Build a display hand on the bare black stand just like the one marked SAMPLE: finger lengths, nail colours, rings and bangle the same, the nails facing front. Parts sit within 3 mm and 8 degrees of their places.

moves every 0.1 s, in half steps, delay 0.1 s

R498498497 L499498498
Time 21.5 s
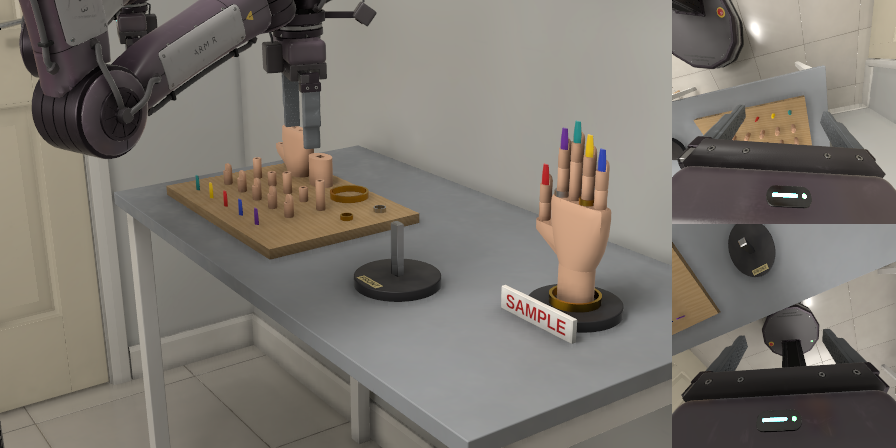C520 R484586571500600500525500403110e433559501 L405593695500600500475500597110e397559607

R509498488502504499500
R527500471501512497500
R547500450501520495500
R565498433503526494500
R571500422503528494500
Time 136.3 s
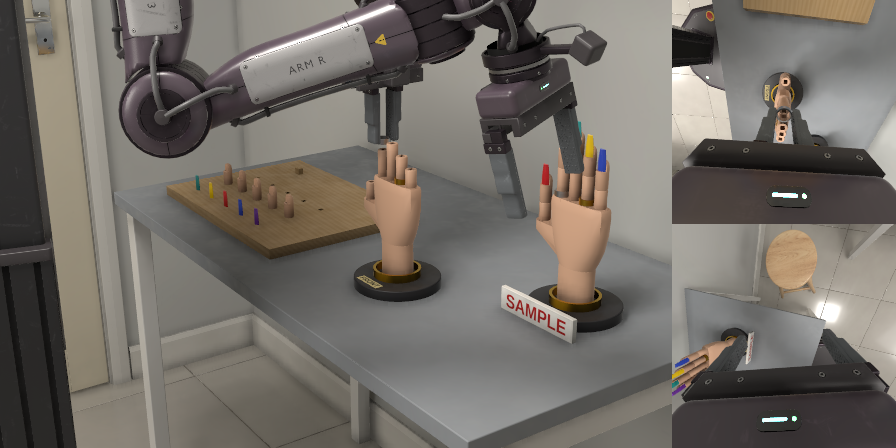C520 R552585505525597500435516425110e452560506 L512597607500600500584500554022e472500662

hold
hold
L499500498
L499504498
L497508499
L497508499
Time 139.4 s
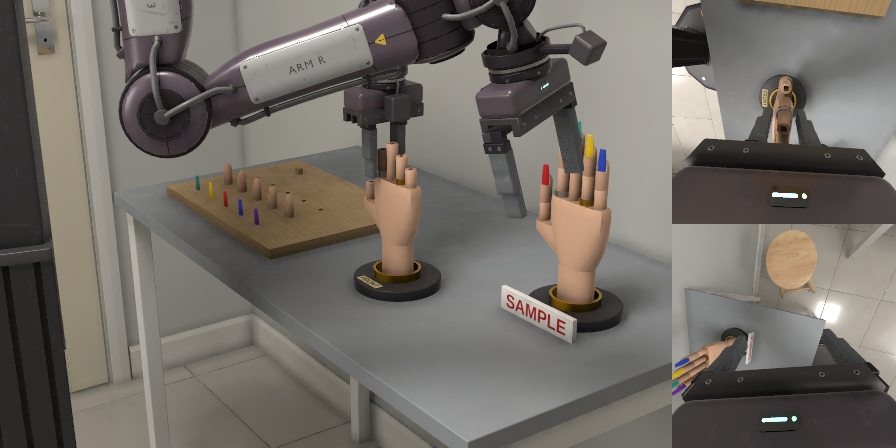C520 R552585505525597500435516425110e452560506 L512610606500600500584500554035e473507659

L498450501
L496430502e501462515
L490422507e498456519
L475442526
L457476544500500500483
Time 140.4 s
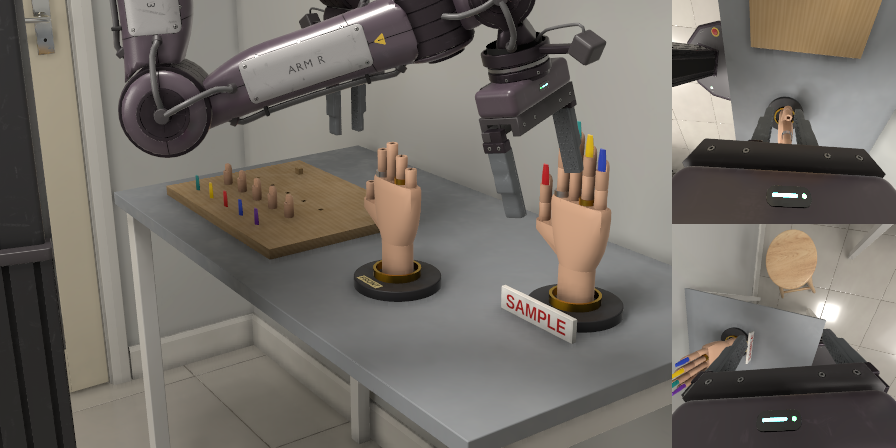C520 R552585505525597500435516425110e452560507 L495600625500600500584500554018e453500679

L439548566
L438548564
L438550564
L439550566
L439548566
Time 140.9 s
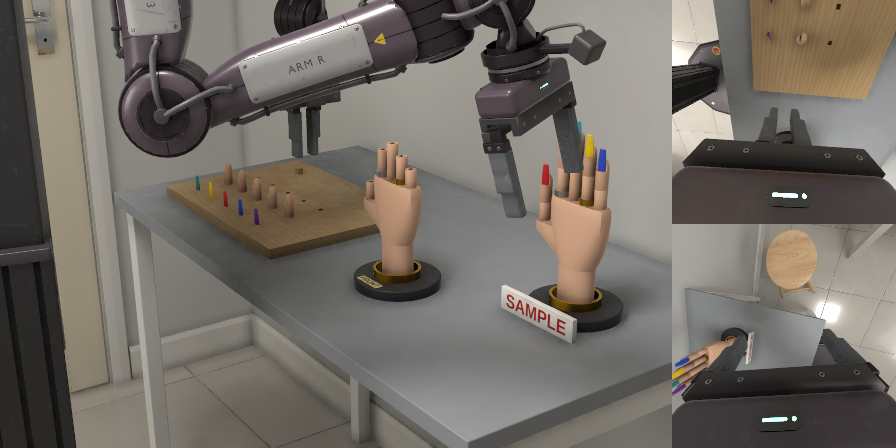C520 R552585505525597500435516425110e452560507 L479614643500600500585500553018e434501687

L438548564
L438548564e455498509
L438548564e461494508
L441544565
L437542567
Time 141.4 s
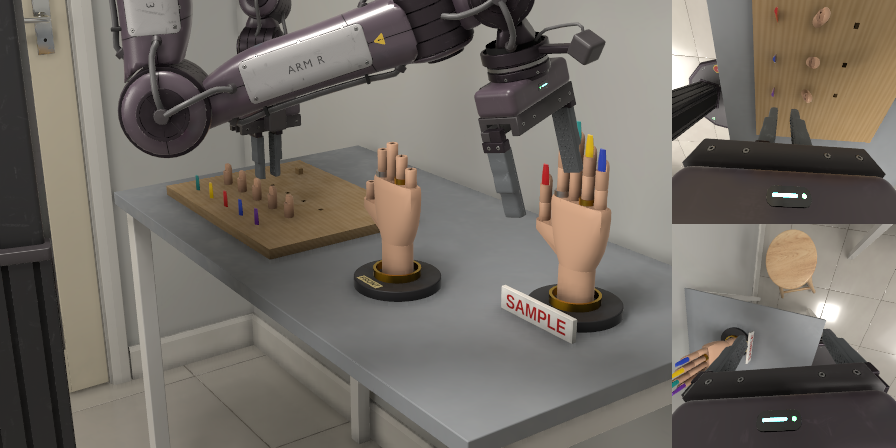C520 R552585506525597499435516425110e452560506 L463627660500600500585500553018e423501689

L435538568e456504502
L437528567
L441518560
L456510546
L469506528
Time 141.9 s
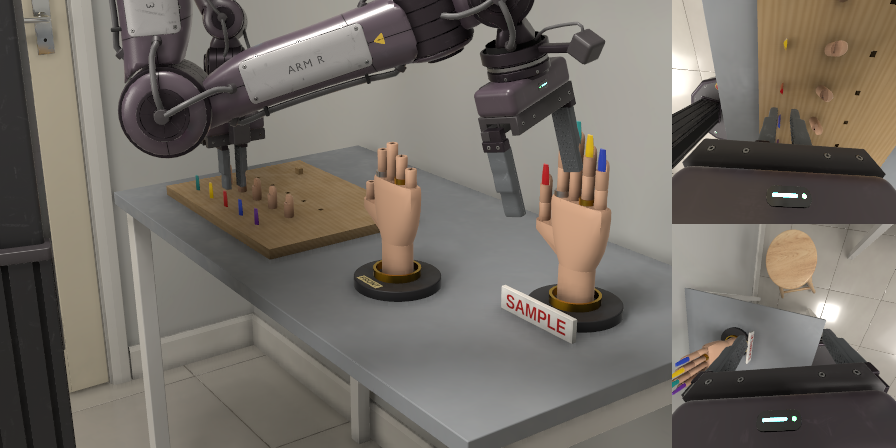C520 R552585506525597499435516425110e452560506 L447636679500600500585500553018e412500690

L488500512
L496498502
hold
hold
hold
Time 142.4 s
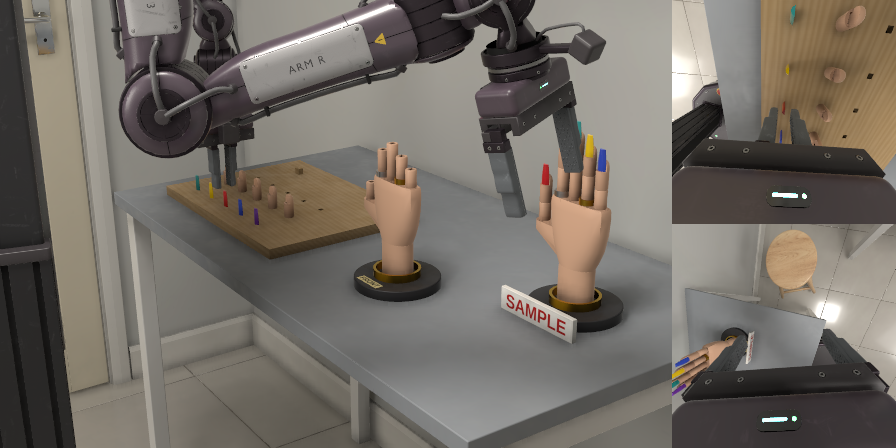C520 R552585506525597499435516425110e452560506 L443637683500600500585500553018e410500690

hold
L498498496
L500498496
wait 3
L498514496
L498528496
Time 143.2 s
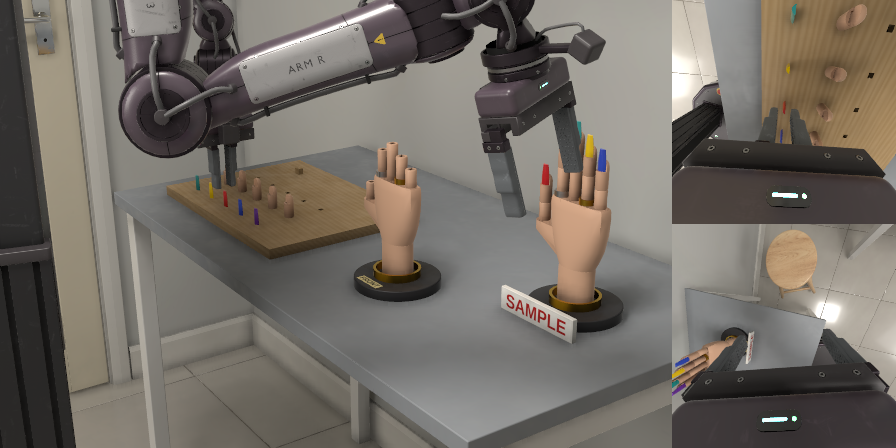C520 R552585506525597499435516425110e452560506 L443637682500600500585500553018e410500690

L499524498
L500512500
hold
hold
L498498496500500500482
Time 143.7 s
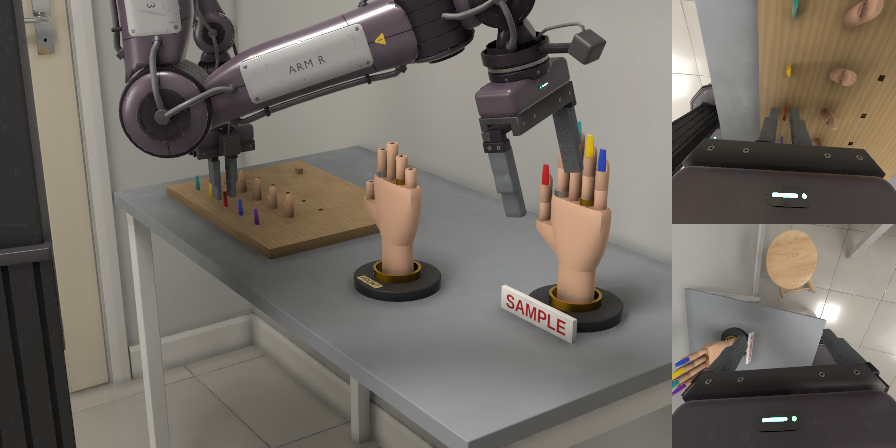C520 R552585506525597499435516425110e452560506 L443643682500600500585500553018e413503689

L501498497
hold
hold
hold
hold
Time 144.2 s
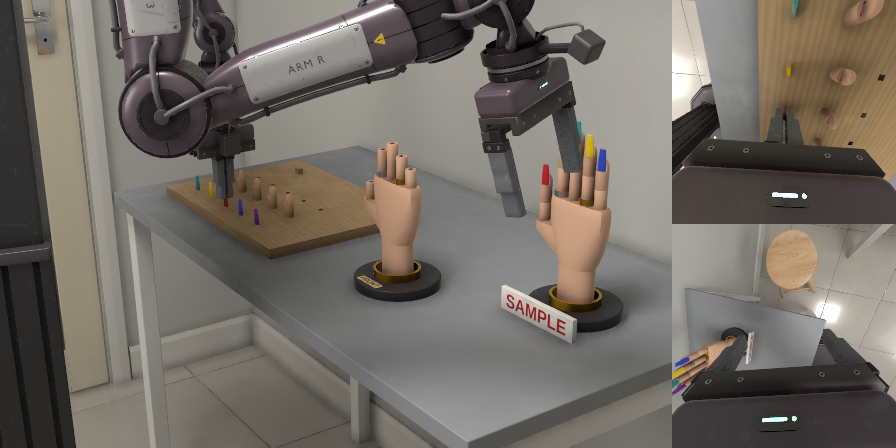C520 R552585506525597499435516425110e452560506 L443642682500600500584500553003e414503689

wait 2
L499482498
L503464501
L516450510
L531444518
L544450525
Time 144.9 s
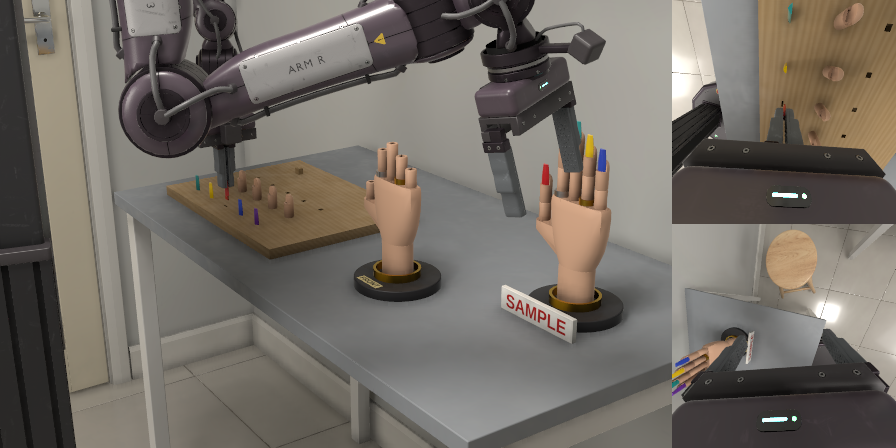C520 R552585506525597499435516425110e452560506 L445636684500600500585500553003e410499690

L547466528
L540484523
L528496515
L512498505
L502498499
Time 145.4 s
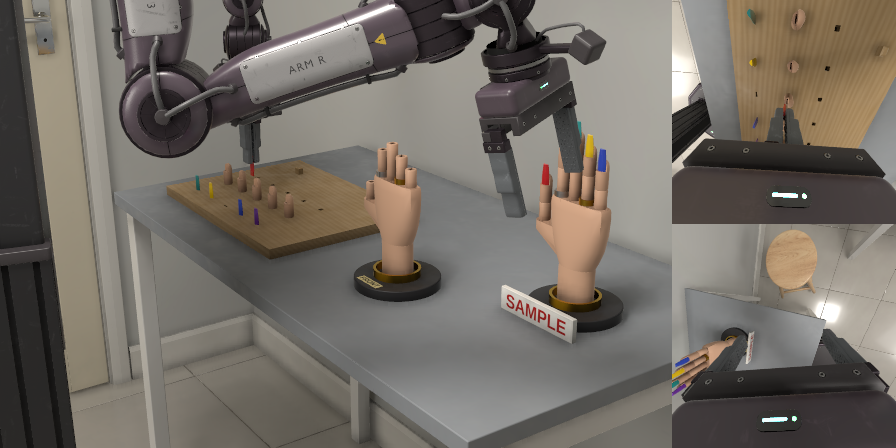C520 R552585506525597499435516425110e452560506 L456628690500600500585500553003e412498690

hold
hold
L497510499
L498522501
L500522500
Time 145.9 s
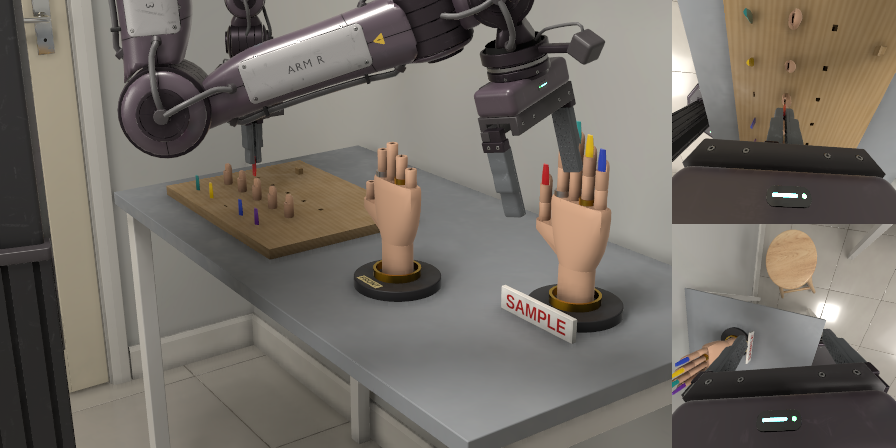C520 R552585506525597499435516425110e452560506 L456629690500600500584500553003e412498690

L499514498
L498508496
L498506496e515502499
L499506498
L500504500
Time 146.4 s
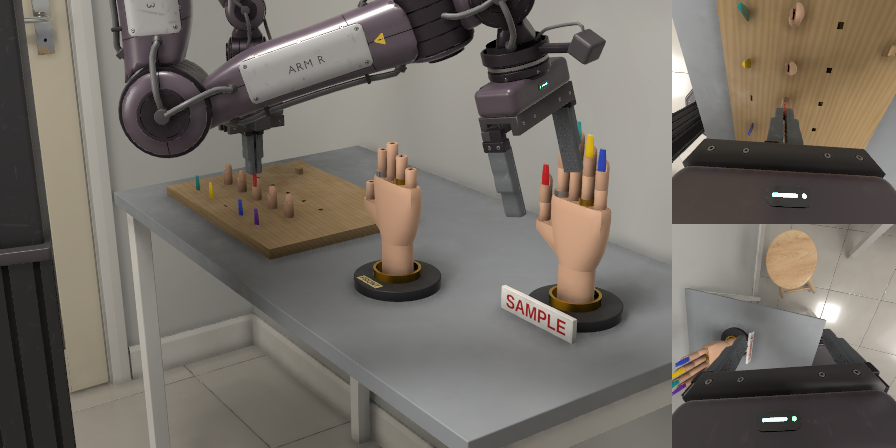C520 R552585506525597499435516425110e452560506 L456634691500600500585500553003e416500690

hold
hold
L498498496
hold
hold
L499502498
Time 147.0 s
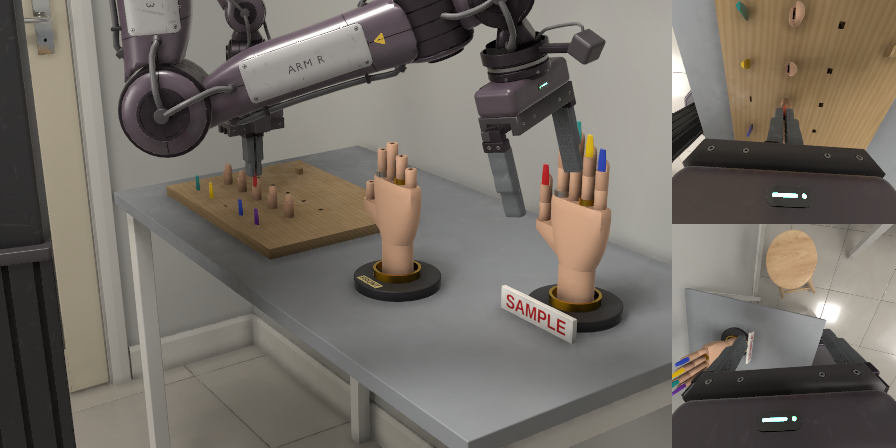C520 R552585506525597499435516425110e452560506 L456635691500600500585500553003e416501690

L499506498
L499506498
L499502498502500499528
hold
L497500499
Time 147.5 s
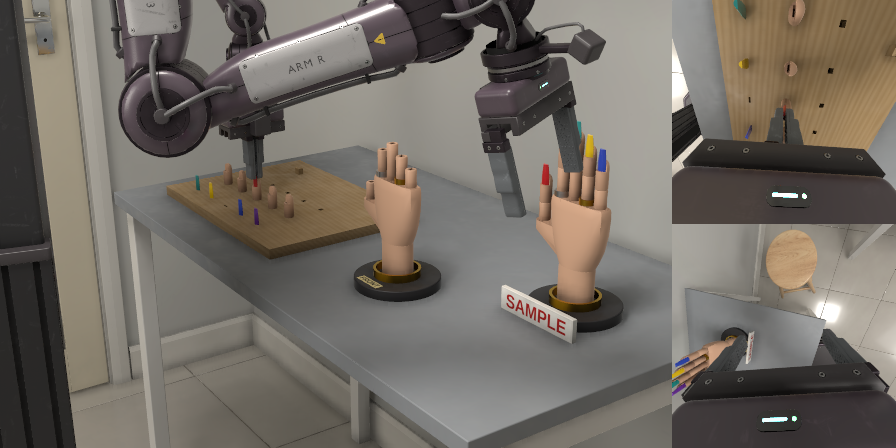C520 R552585506525597499435516425110e452560506 L456636691500600500585500553003e417502689

hold
hold
hold
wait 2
L502526499
L505552502
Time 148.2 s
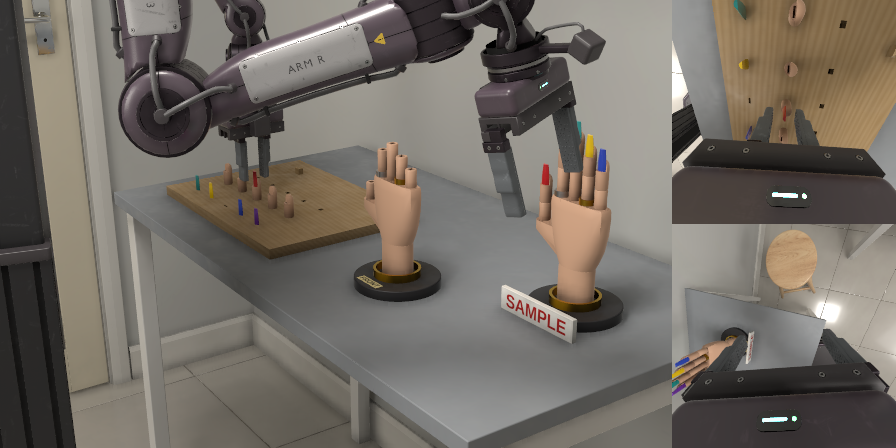C520 R552585506525597499435516425110e452560506 L456637691500600500584500554031e419503689

L504542500
L502518499
hold
hold
L496498497500500500469
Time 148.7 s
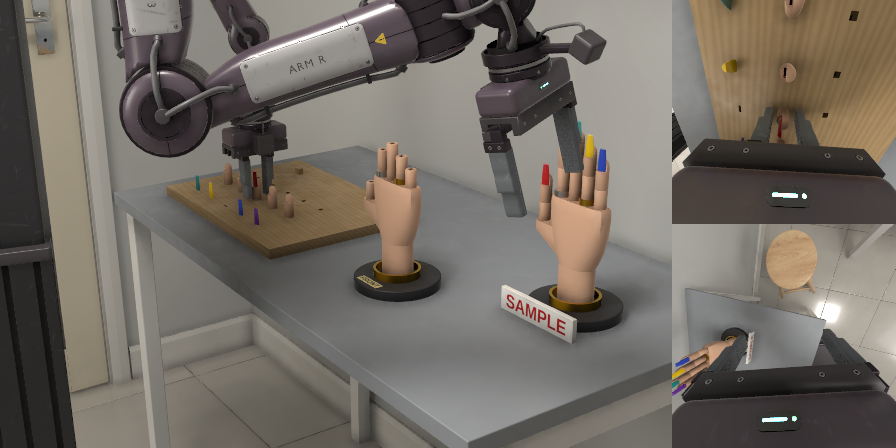C520 R552585506525597499435516425110e452560506 L457645691500600500585500553031e422508687

hold
hold
hold
hold
hold
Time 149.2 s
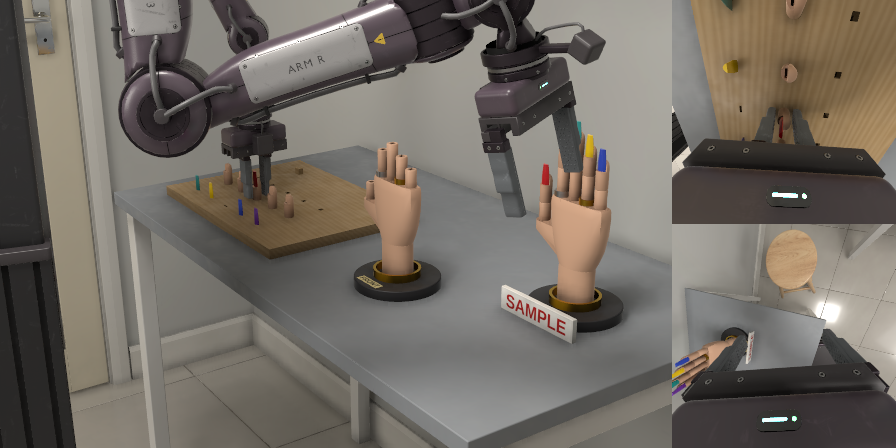C520 R552585506525597499435516425110e452560506 L457645691500600500585500553017e423508687

hold
hold
L499472498
L502444495
L514426475
L528420453
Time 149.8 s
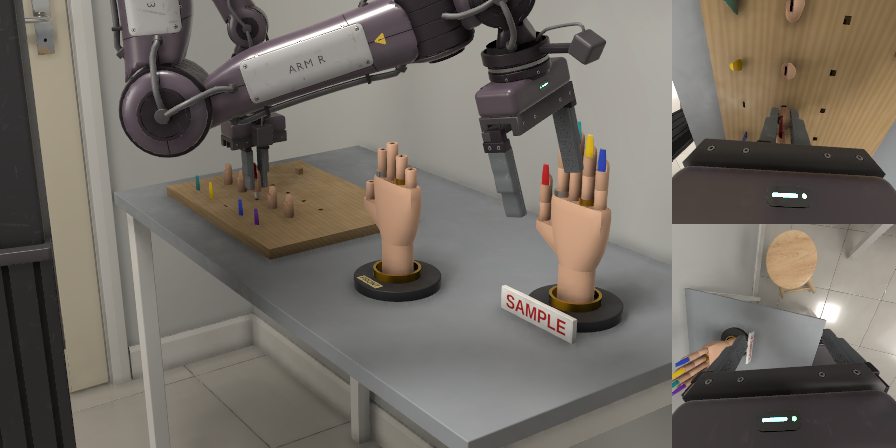C520 R552585506525597499435516425110e452560506 L457639691500600500584500553016e419504689

L541430433
L551446419e525490501
L557460412
L559468411
L557472407
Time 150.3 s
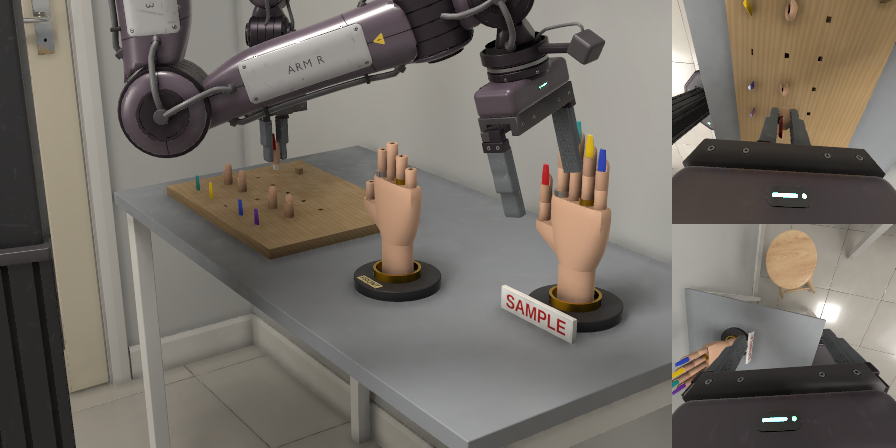C520 R552585505525597499435516425110e452560506 L470622670500600500585500553016e423499690

L557474407
L557474407e575512481
L557474407e579512475
L558474409e580516467
L555476408e580514463
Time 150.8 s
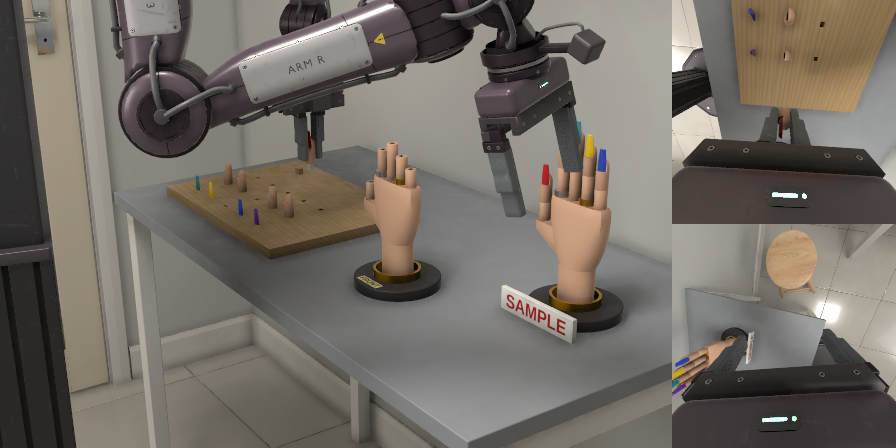C520 R552585506525597499435516425110e452560506 L485615648500600500585500553016e438502686

L558476409e581512456
L558474409e578512450
L555474413e574510446
L550478420e567506445
L537484439
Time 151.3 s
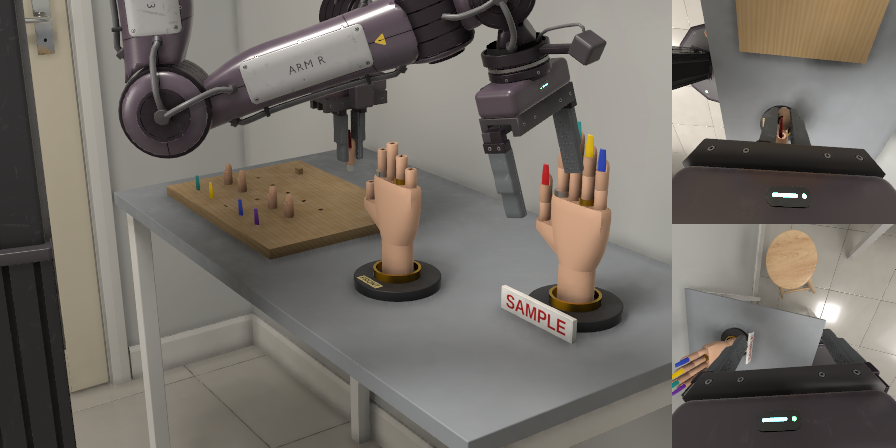C520 R552585505525597499435516425110e452560506 L501609623500600500585500553016e459505673

L523488460
L509492482499498498500
L500498496
hold
hold
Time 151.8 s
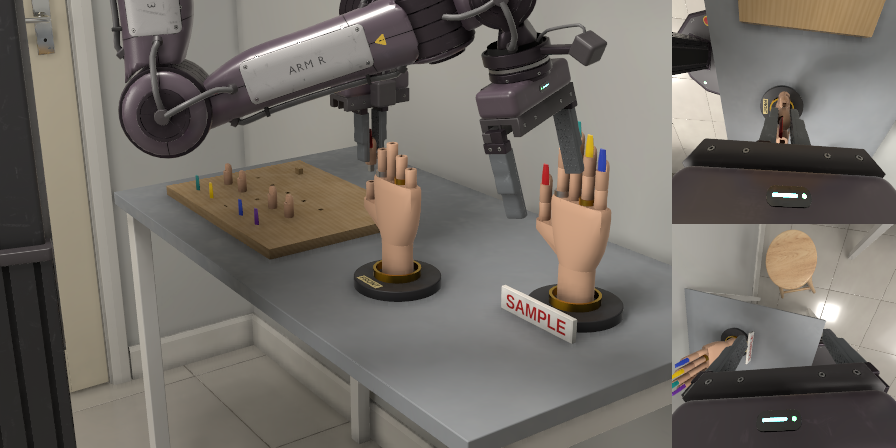C520 R552585505525597500435516425110e452560506 L508606613500600500584500554016e466506666

L498498501
hold
L498498501
hold
hold
L498498501
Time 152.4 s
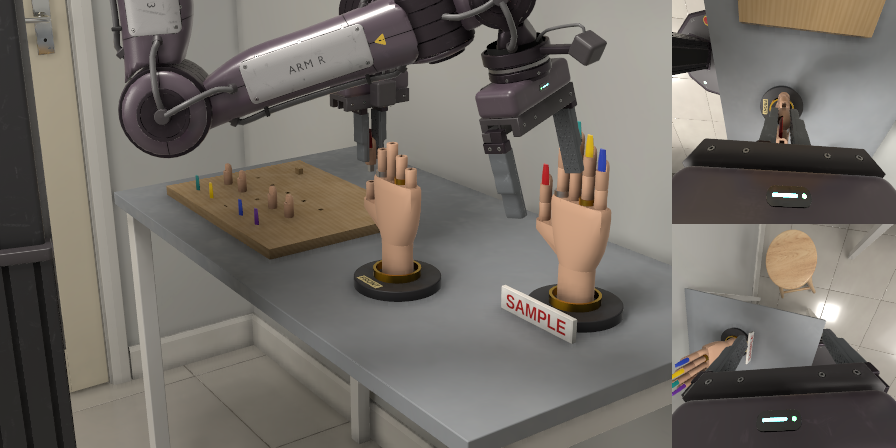C520 R552585505525597500435516425110e452560506 L508606613500600500584500554016e466506667

hold
hold
L500508500500502500500
L500516500
L497516499
L498512501
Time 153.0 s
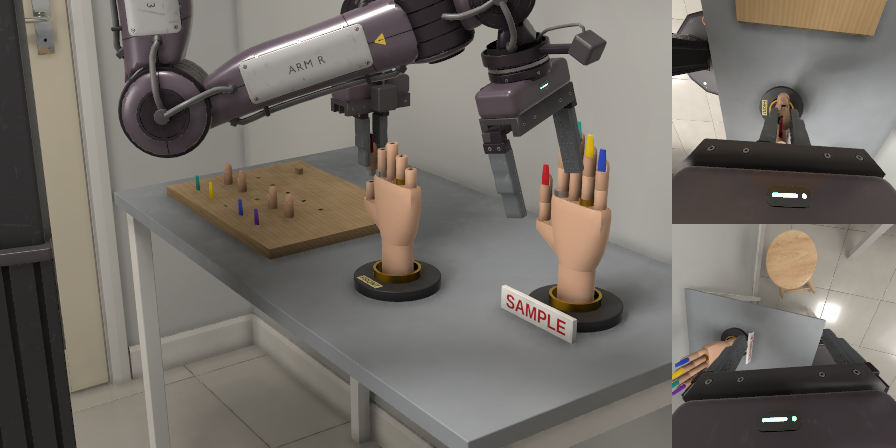C520 R552585505525597500435516425110e452560506 L508609613500600500585500553016e466507666

L498510501
L497508499
L497506499
L498504501
hold
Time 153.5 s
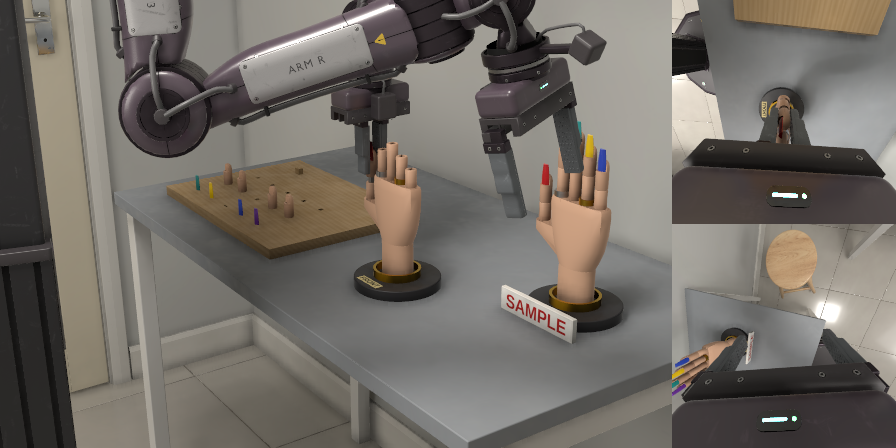C520 R552585505525597500435516425110e452560506 L508611614500600500585500553016e466508665

L497500499
hold
hold
hold
L497504499
L497510499
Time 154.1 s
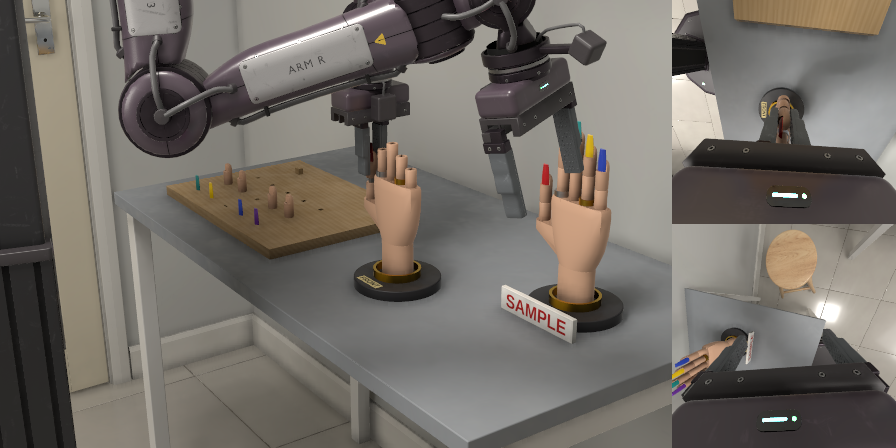C520 R552585505525597500435516425110e452560506 L508611613500600500585500553016e466509665

L497508499
L498504501500500500513
hold
hold
hold
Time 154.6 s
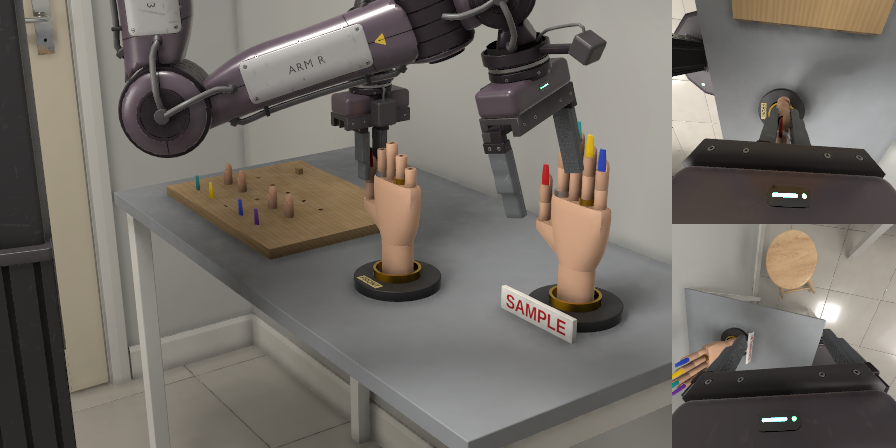C520 R552585505525597500435516425110e452560506 L508613613500600500585500553018e466510665

hold
hold
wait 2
L497474499
L497446499
L498420501
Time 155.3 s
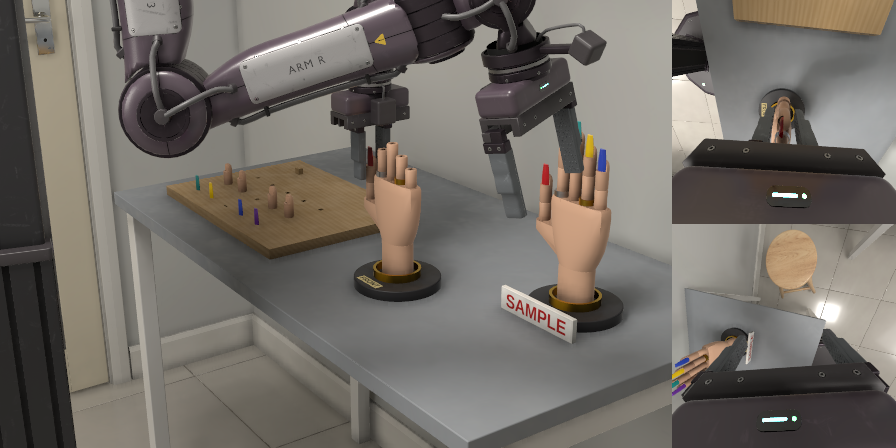C520 R552585505525597500435516425110e452560506 L508611613500600500584500553029e466509665

L496408504e504442518
L479424517e496434524
L460456536501500502489
L443496552
L433528567
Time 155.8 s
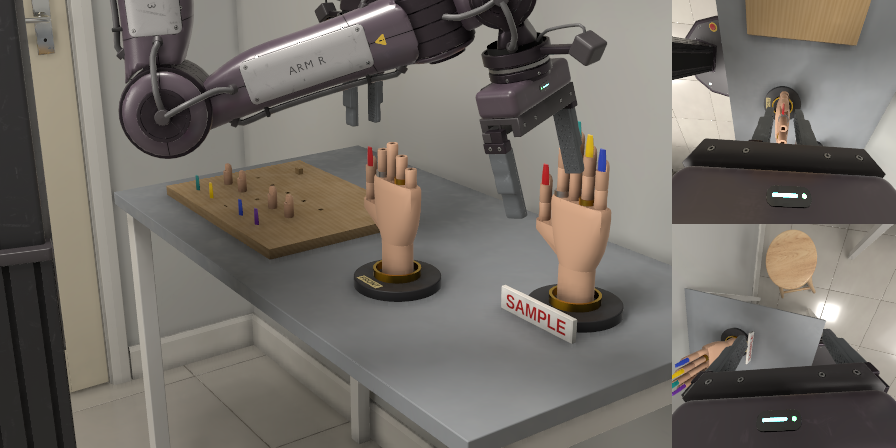C520 R552585505525597500435516425110e452560506 L502592619500600500585500553029e460496675

L429546568
L430554566
L433558564
L434558561e433508526
L434558561e437502522
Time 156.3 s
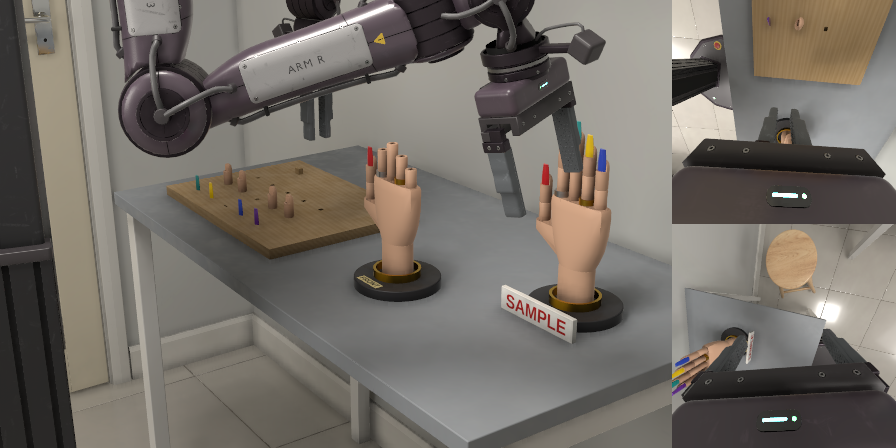C520 R552585505525597500435516425110e452560507 L484606637500600500585500553018e439499686

L437558562e440502518
L435558563
L434558561
L434558561
L436558560
